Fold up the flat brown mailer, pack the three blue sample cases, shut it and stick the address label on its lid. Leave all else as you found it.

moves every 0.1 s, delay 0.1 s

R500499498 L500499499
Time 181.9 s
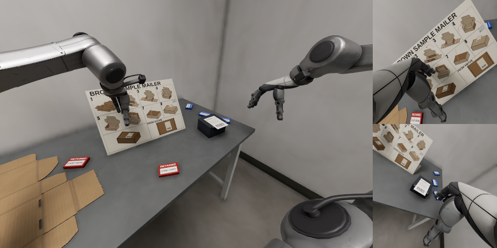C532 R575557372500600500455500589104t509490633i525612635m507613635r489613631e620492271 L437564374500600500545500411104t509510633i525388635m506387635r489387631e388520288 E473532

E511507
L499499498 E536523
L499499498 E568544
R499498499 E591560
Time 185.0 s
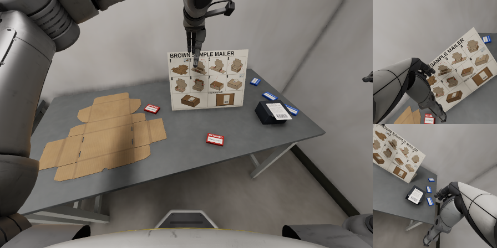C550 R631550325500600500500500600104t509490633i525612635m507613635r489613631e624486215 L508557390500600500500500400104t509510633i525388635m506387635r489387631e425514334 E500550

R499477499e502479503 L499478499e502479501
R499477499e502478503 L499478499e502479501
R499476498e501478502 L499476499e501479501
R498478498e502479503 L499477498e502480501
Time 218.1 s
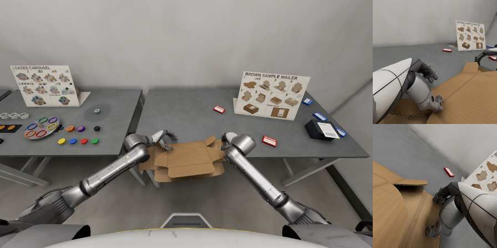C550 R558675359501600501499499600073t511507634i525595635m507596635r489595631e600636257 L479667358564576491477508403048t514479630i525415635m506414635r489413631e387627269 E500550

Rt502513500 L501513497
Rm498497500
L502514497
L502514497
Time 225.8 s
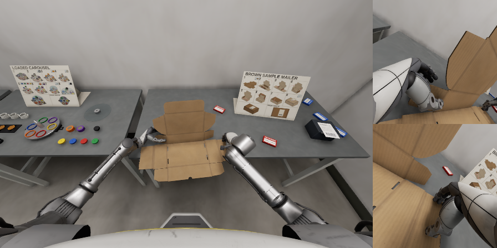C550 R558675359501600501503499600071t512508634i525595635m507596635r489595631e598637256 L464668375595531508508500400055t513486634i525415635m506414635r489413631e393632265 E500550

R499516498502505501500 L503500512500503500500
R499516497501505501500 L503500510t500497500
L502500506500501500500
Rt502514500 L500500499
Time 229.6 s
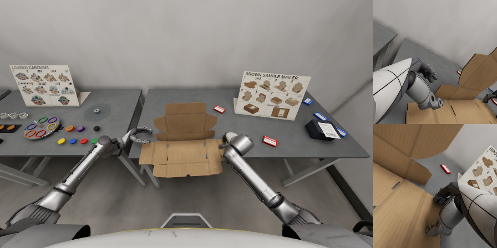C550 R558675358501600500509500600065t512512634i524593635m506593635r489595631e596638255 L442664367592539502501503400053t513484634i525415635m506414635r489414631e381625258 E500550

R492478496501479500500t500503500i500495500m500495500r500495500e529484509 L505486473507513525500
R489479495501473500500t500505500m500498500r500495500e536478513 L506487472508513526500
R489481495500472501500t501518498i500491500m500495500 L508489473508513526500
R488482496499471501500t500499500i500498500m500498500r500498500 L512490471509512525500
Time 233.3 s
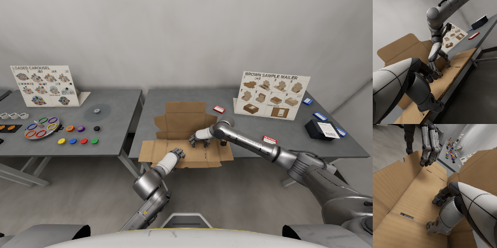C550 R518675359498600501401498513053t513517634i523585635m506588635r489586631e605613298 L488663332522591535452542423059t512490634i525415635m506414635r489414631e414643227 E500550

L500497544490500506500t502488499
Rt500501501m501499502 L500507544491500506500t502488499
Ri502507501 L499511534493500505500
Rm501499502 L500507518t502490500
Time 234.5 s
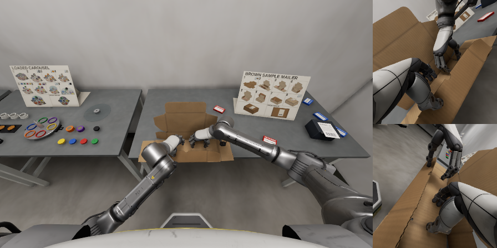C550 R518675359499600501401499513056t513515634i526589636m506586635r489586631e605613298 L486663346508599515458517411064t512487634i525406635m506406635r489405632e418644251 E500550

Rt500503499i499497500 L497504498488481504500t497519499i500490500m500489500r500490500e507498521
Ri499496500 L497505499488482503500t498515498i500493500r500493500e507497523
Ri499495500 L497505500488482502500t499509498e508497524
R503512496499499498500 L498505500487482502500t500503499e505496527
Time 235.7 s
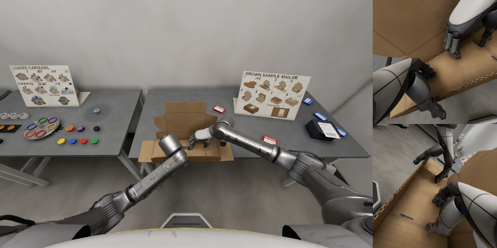C550 R517675359498600501401498512056t513515634i525589636m507585635r489586631e605613297 L483672342504598480515479403096t509506634i525394635m506394634r489393632e425642268 E500550

Ri499490499m501501501 Lt501496500
R502512497m501500501
Ri500496500 Lt500499500m501499502
Rt501507500i500497500 Li501499500
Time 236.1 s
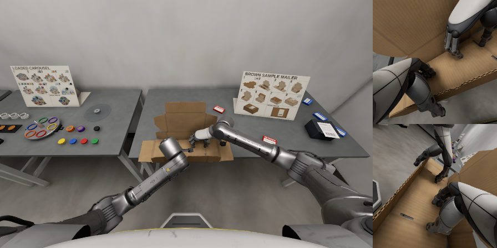C550 R518675359498600501401498512053t513515634i524582635m507586635r489586631e605613299 L483673342504599484516484403091t510502634i524395636m506395634r489393632e424642267 E500550

Ri500498500 Lt500501500
R502507497 Lm501498503
R502498497i500499500 Li501498500
R506485492497502500500m500499501 Lm501497503
R513469484494507502500i500502501
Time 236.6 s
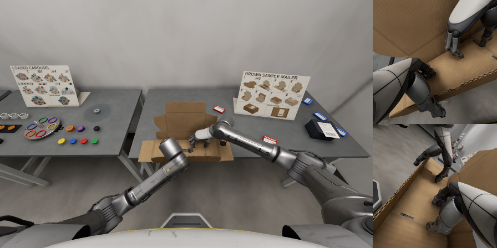C550 R518675359499600501401499512051t513517634i524582635m507587636r489586631e605613298 L483673342503599484516484403091t510503634i525396636m506396635r489393632e424642266 E500550

R522465484489514505500t499497500i500503500 Lt500500501i501496499m501495502
R530474492485519507500t499495500i500503500m500500499 Li501495498m501494502
R535482501483522509500t499495500
R537484505483523509500e522493479 Lt500499500i500496499m501495503
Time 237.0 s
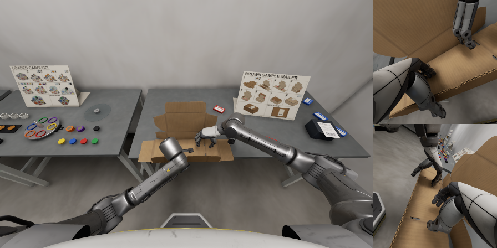C550 R526663353492599489404495529050t513519634i524584635m507585636r489586631e615609292 L483673342503599484516484403094t510505634i525394635m506395634r489393632e424642266 E500550

R537485504483523509500 Li500499500m501494503
R536485503483523509500 Lt500499499
R535486505483523510500 Li500501501m501492503
R533488508483523511500 Li499502501
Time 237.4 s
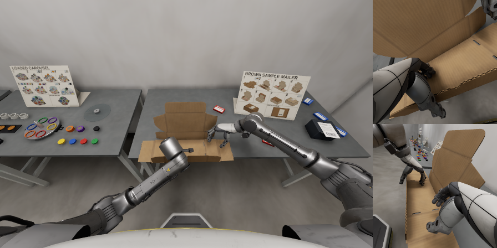C550 R540657354472592471420494560053t513517634i525585635m507586635r489586631e624606283 L483673342503599484516484403094t510504634i525391634m506396634r489393632e424642266 E500550

R527494518485522512500 Li499503501m501491504
R518502531487521515500
R510509543489521517500 Li500503500m501491503
R505513549491521518500 Li500501500m501491502
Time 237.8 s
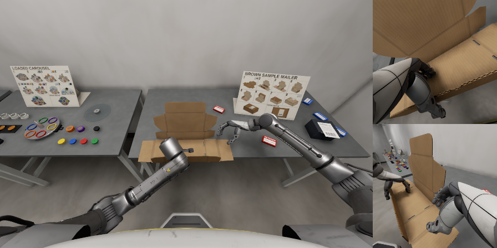C550 R551653361446577466444497582053t513516634i525585635m507586635r489586631e626606279 L483673342502599484516484403094t510504633i525393636m506395635r489393632e424642267 E500550

R503514550492521519500 Lm501490502
R502515550492522519500 Lt500499501i500499500
R498518551493522519500 Lm502489502
R491523551495522519500 Lm502489502
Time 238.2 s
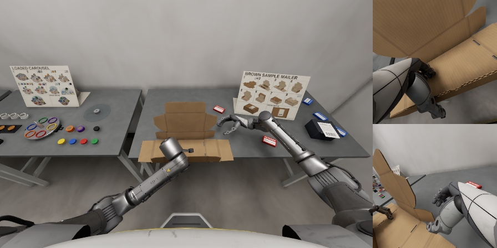C550 R552657381419554477471498596053t513516634i525585635m507586635r489586631e615614285 L483673342502599484516484403094t510504633i525394635m506396635r489393632e424642266 E500550

R479525539497518516500 Lm502489502
R466522518498513511500 Lm502488502
R467515504499507505500
R480507499500503501500
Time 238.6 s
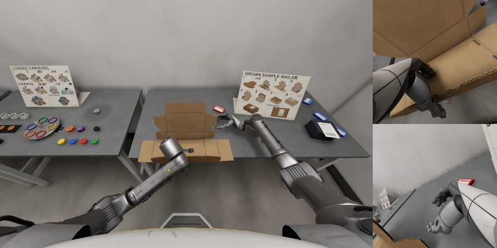C550 R545665397405532496496500600053t513516634i525585635m507586635r489586631e598622291 L483673342502599484516484403093t510504634i525394635m506396635r489393632e424642266 E500550

Lm501487501
L499516497
Lm501487501
hold
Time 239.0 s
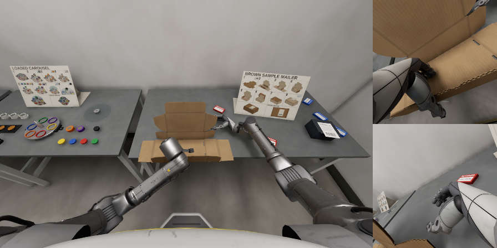C550 R540667397405531499498500600053t513516634i525585635m507586635r489586631e595624291 L483673342502599484516484403093t510504634i525394635m506395635r489393632e424642266 E500550

hold
R498501501
R498502501
hold
Lm502487502
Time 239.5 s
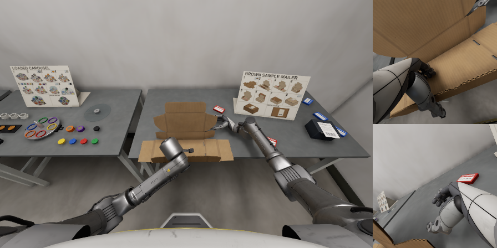C550 R540668397405531498498500600053t513516634i525585635m507586635r489586631e595624291 L483673342502599484516484403094t510504634i525394635m506395635r489393632e424642266 E500550

R499500501 Lt500500499
hold
R501499491 Lm502486501
R504499477e518505476
R506499467e524506466
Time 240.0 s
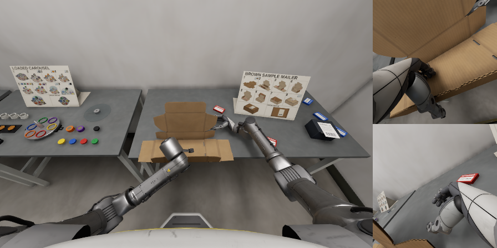C550 R540667396405531498498500600053t513516634i525585635m507586635r489586631e596625290 L483673342502599484516484403093t510504633i525394635m506395635r489393632e424642266 E500550

R505498465 Lt500500501
R498497466
R490497468 Lt500499501
R481497472t500499500
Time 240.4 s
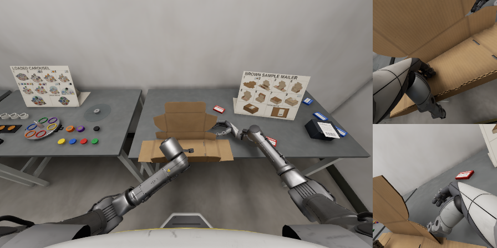C550 R542666383405532499499500600053t513517634i525585635m507586635r489586631e605627276 L483673342502599484516484403095t509505634i525394635m506394635r489393632e424642266 E500550

R474498478
R468498486 Lt500498500
R465498494e495502502
R464498503e491502510
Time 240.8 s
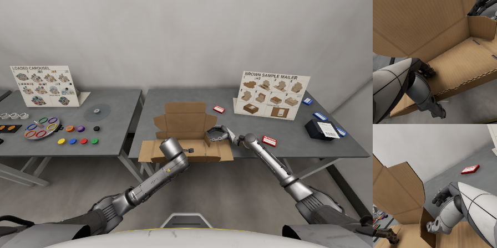C550 R532665373405531499499500600053t513516634i525585635m507586635r489586631e607629268 L483673342502599484516484403094t510504634i525393635m506394635r489393632e424642266 E500550

R465499510e487503516
R469502517e482503521 Lm502487502
R473503522
R490503511
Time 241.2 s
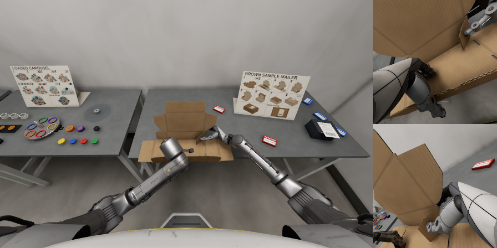C550 R519665376405531498498500600054t513516634i525585635m507586635r489586631e602629274 L483673342502599484516484403093t510503634i525394635m506394635r489393632e424642266 E500550

R510501491
R523501474
R522501467 Lt500500501
R531502476 Lt500501500
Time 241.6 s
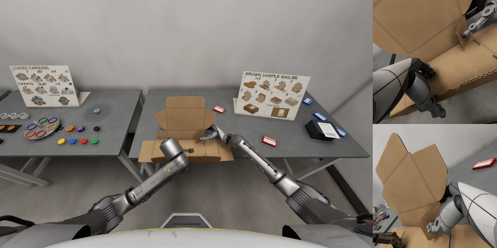C550 R521666374405531498498500600054t513515634i525585635m507586635r489586631e603629272 L483673342502599484516484403093t510504634i525394635m506395635r489393632e425642266 E500550

R548501490t500501500
R552500484 Lt500499500m502487501
R544500464
R532501447
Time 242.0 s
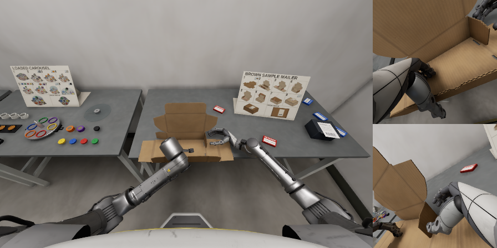C550 R538666366405531499499500600054t513516634i525586635m507586635r489586631e611628261 L483673342502599484516484403095t510505634i525394635m506395635r489393632e424642266 E500550

R526500440
R521500438e515490441 Lt500499500
R518501438e511488441 Lt500499500
R507501440e505489445
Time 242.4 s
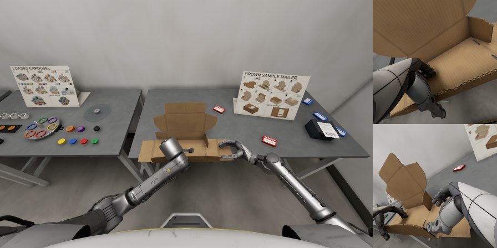C550 R551666340405532499499500600054t513516634i525586635m507586635r489586631e620623232 L483673342502599484516484403094t510504634i525394635m507394635r489393632e424642267 E500550

R492501443e500490450 Lt500499500
R474500460e497496469
R460500482e496502493
R466500498e496504506 Lm502488502
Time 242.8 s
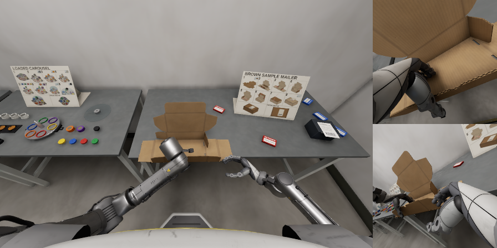C549 R548666321405532499499500600053t513516634i525586635m507586635r489586631e621620219 L483673342502599484516484403094t510504634i525394635m507393634r489393632e424642267 E500550

R483500503e498503505 Lm502489502
Re499501501
hold
hold
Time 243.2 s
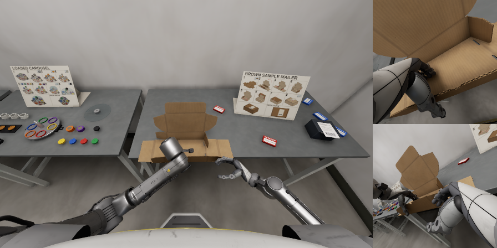C550 R540666320405531499498500600053t513516634i525585635m507586635r489586631e620621220 L483673342502599484516484403094t510504634i525394635m507394635r489393632e424642267 E500550

hold
Lt500501500m502489502
R499501502
hold
R499501502 Lt500499500
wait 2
R499500517 Lt500499500m501489502
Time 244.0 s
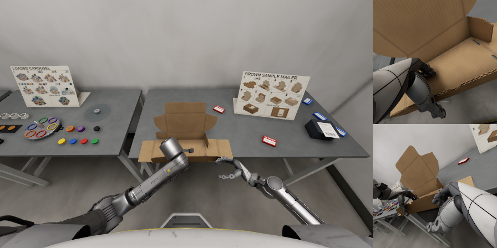C550 R540666320405531499498500600053t513516634i525585635m507586635r489586631e620621220 L483673342502599484516484403094t510504634i525394635m507394635r489393632e424642267 E500550

R498500533
R493500541
R486501538500500500500m499501500e497508537
R477500530e496507533 Lm502490502
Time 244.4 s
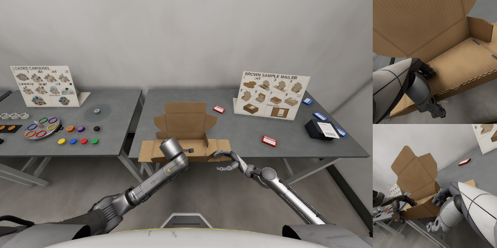C550 R538666332405531498498500600053t513516634i524585635m507584635r489586631e619624229 L483673342502599484516484403093t510504634i525394635m506394635r489393632e424642267 E500550

R469500522e492508527 Lt500501500
R463500510i501503500e487511515
R461500498i501503500
R465500485
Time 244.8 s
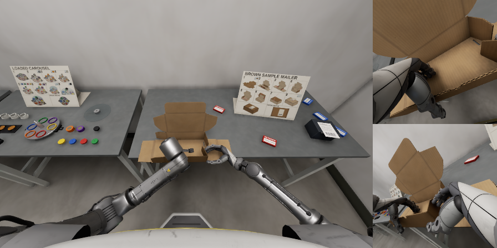C550 R525666338405531498498500600053t513516634i525585635m506586635r489586631e615627241 L483673342502599484516484403094t510505633i525394635m506395635r489393632e424642266 E500550

R471501478
R483501483 Lt500499500
Ri500500501
hold
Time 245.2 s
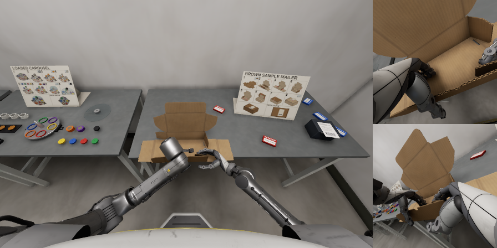C549 R516666332405531499499500600054t513516634i525587635m506586635r489586631e607633233 L483673342502599484516484403095t510505633i525394635m507394635r489393632e425642267 E500550

R499501501i500499500m501499500 Lt500499501
Lm502490503
Ri500498499 Lt500498501
hold
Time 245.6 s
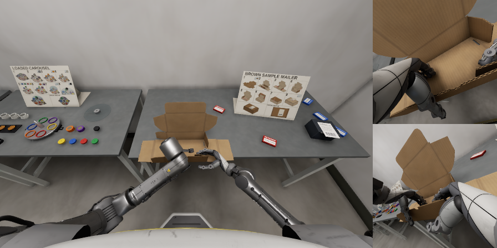C550 R516666332405531499498500600054t513516634i525587635m507586635r489586631e606633233 L483673342502599485516484403095t509505634i525394635m507394635r489393632e424642267 E500550

hold
Ri499499500 Lt500498500
hold
Lt500498500m501489502
hold
Ri500498501
Lm502488501
R507501506t499496500i500503500m500504500r500503500
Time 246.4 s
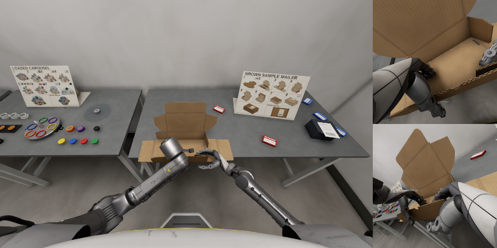C550 R516666332405531499498500600053t513516634i524586635m507585635r489586631e606633233 L483673342502599485516484403093t510503634i525394635m506394635r489393632e424642267 E500550

R520501517t499493500i500508500m500508500r500507500
R533501522t498490500i500512500m500510500r500510500 Lt500501500
R541501518t498490500i500512500m500510500r500511500e535474522
R544501512t498489500i500510499m499510500r500510500
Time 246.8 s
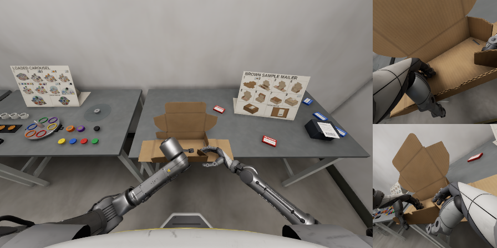C550 R526666337405531499498500600072t512508634i525596636m507595635r489595631e618625242 L483673342502599485516484403094t510504634i525394635m507394635r489393632e424642267 E500550

R544500510t498489499i500509499m499511500r500510500
R546499503497500499500t499491500i500507500m500509500r500508500 Lm502487502
R550498491492499498500t499495500r500505500 Lt500499500
R555499481488499497500
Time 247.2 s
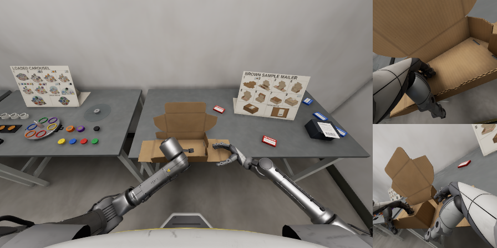C550 R542666340405531498499501600096t510495634i525607635m506607635r489607632e621622240 L483673342502599484516484403094t510505634i525394635m507394635r489393632e424642267 E500550

R557498478486499497500
R556499477486499497500e528464486
R556499478486499497500e525465488
R549507481487499498500e517475492
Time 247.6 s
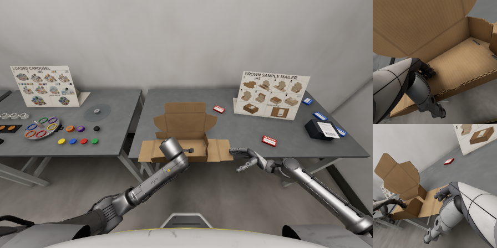C550 R565666331406534492498519598099t509494634i525608636m507608635r489609632e633609233 L483673342502599484516484403094t510504634i525394635m506394635r489393632e424642267 E500550

R537521485489500498500
R516536492492500499500
R493547500 Lm502487501
R475542504
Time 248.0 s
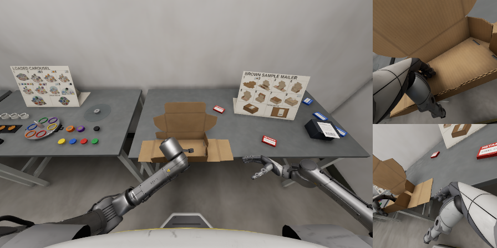C550 R581673324407535487499533594099t509494634i525608636m507608635r489609632e636604232 L483673342502599485516484403094t510504634i525394635m506394635r489393632e424642267 E500550

R464526504
R461510503
R460501502
R469499501500500499500
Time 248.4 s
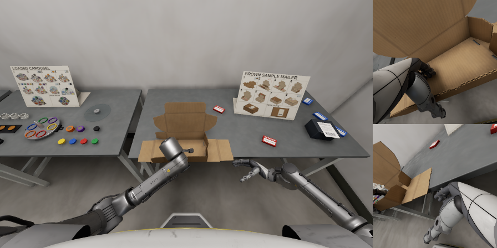C550 R569685325407534486498534594099t509494634i525608636m507608635r489609632e629614235 L483673342502599485516484403094t510504634i525394635m507394635r489393632e424642266 E500550

R483499501e502498504
hold
hold
hold
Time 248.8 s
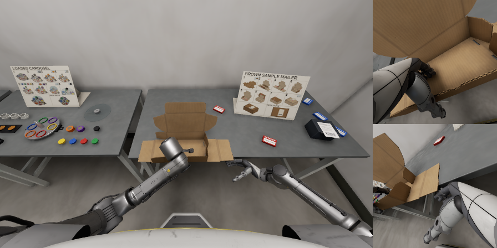C550 R561684325407535486498534594099t509494634i525608636m507608635r489609632e630614237 L483673342502599484516484403094t510504634i525394635m507394635r489393632e424642267 E500550

R499484505503497498500t500503500i500497500m500497500r500497500
R498468510506493497500t501506500i500494500m500493500r500494500
R496459516510491495500t501509500i500491500m502492500r500491500
R495459520513489494500t502509500i500491500m503496499r500490500
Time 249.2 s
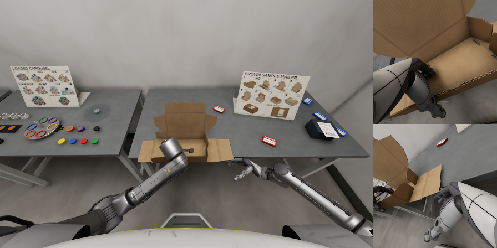C549 R561679325409537483495531595088t510497634i524604636m504599636r489605632e632611238 L483673342502599484516484403094t510504634i525394635m506393635r489393632e424642267 E500550

R493464522516485493500t502510500i501490500m503499499r500490500
R491474517516483493500t502510500i501490500m500491500r500490500 Lm502489502
R489478515516483493500t502510500i501490500m500490500r500490500
R488480515516484493500t502510500i500491500m500489500r500490500
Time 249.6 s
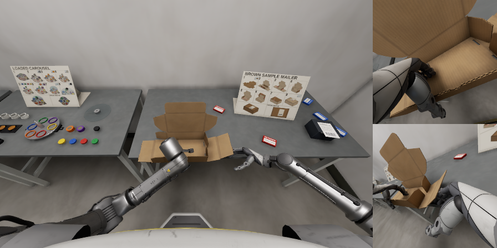C550 R558665332418551475477511597061t512511634i525589636m506589636r489590632e636606245 L483673342502599484516484403094t510504634i525394635m507394635r489393632e424642266 E500550

R487482515517484493500t502510500i500495500m500494500
R485484516517484493500t501508500i500495500m500494500r500495500
R484486516516484493500t500503500i500496500r500495500
R483488516516484492500t500499500i500498500m500499500
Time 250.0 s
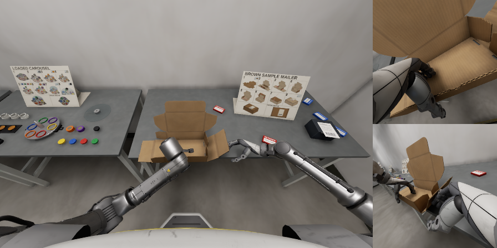C550 R554659337428564471459494591042t514522634i524580636m506580636r489582632e635606252 L483673342502599485516484403094t510504634i525394635m507394635r489393632e424642267 E500550

R483489515516484492500t500505499i500497499m500497499
R483489515516484492500t500502500i501501500m500499500
R484491514515484493500t500501500i501502500
R485492513516484493500
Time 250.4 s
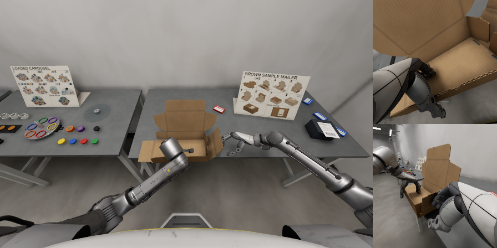C550 R549654343443577473438480576035t514525634i524575635m506577635r489578632e632607262 L483673342502599485516484403094t510504634i525394635m507394635r489393632e424642266 E500550

R485493512516484493500i501503500
R485493511516484492500
R484494511516485492500
R483494510516485493500 Lm501486501
